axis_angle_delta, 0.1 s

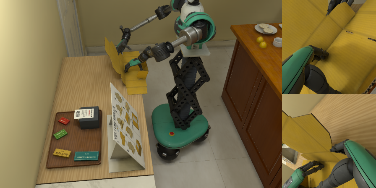R 470 -115 967, -29 95 -13, 86 20 -46, 96, tips 15 -12 123, 20 101 126, 4 104 126, -13 107 122, -28 105 102. L 399 31 895, 3 0 -100, -94 34 -3, 96, tips 14 10 122, 21 -106 124, 4 -103 126, -13 -107 121, -28 -104 102. Base. Camera 501 1681 2126, -7 -75 -66, -100 9 0

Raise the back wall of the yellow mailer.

right position: -0.4 0.8 -0.4; rotation: -0.60 -0.78 -0.17 9.0; thumb: 0.0 0.0 0.0; index: 0.1 0.0 0.1; middle: 0.0 0.1 0.0; ring: 0.0 0.0 0.0; little: 0.0 0.0 0.0
left position: -0.1 0.2 -1.2; rotation: 0.15 0.99 -0.03 1.8; thumb: 0.2 -0.3 0.1; index: 0.0 0.0 0.0; middle: 0.1 -0.6 0.1; ring: 0.0 0.1 0.0; little: -0.1 0.0 0.0
base: 0.0 0.0 0.0
